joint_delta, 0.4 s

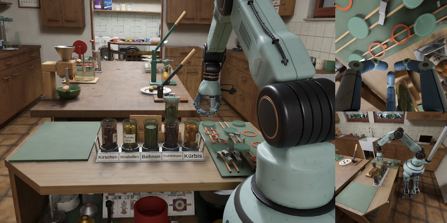R joints 109 49 82 10 52 -125, -217 -562 107, 0 0 -100, 99 16 0, 16, tips 0 -16 132, 14 8 132, -14 8 132. Torso joints 268. Base. Camera 407 341 465, -42 -86 -30, -90 43 3

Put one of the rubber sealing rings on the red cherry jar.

R505559446501490400501t500500500i500500500m500500500 B500500500
